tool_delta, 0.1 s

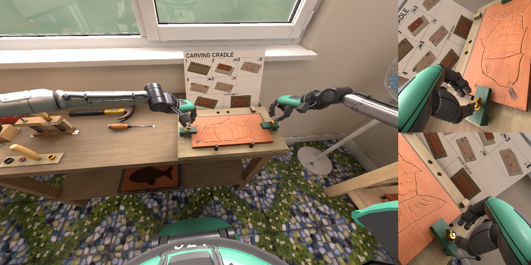R 359 431 435, 0 100 6, -45 -6 89, 18, tips 15 30 125, 24 63 125, 6 64 126, -10 41 66, -21 39 59. L -44 432 395, -2 100 6, -66 4 -75, 19, tips 15 -30 125, 24 -63 125, 7 -64 125, -10 -40 66, -21 -40 59. Base. Head -6 44. Camera 511, 1 79 62, 100 -1 0

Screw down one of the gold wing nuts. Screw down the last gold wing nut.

R496505495502501481501t500500500i500500500m500500500r500500500l500500500 L500496496499502483501t500500500i500500500m500500500r500500499l500500500 B500500500
